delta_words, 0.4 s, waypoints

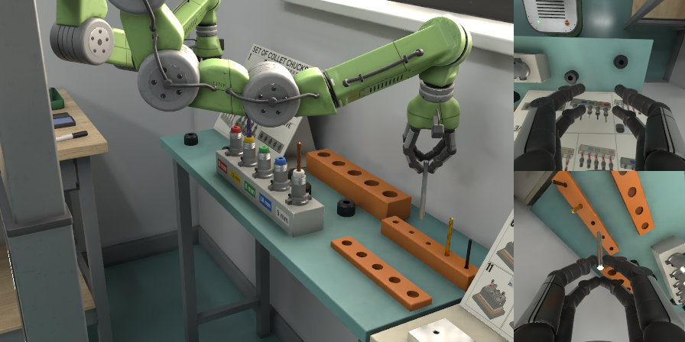R 325 452 1106, 4 97 26, -99 1 12, 4, tips 18 -9 147, 18 12 148, -18 6 146, -18 -5 146. L -141 467 1718, 1 100 0, -45 0 89, 42, tips 18 29 146, 18 -29 147, -18 -29 146, -18 29 146. Base. Camera 655, 0 39 92, 100 1 0

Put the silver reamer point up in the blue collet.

R left 121 up 35 away 100 tipaway 0 close 4t500511495i500482492m500489495r500512494 L left 1 away 1 tipaway 0 close 1t500500500i500500500m500501500r500500500 B500500500
